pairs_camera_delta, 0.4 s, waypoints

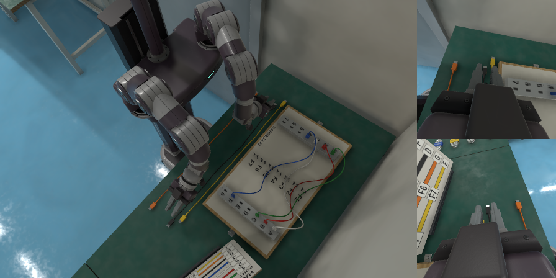R -142 274 1223, -47 82 33, -75 -57 34, 22. L 263 -166 1380, 59 -33 74, 74 58 -34, 22. Base. Camera 1305, -10 -42 -90

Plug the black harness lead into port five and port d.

R: position x=-11 y=+58 z=+64 rotation rx=+0.2 ry=+0.6 rz=-0.1 | L: position x=+30 y=+16 z=+80 rotation rx=-0.7 ry=-0.1 rz=-0.7 | base forward=+0 left=+0 turn_left=+0.0
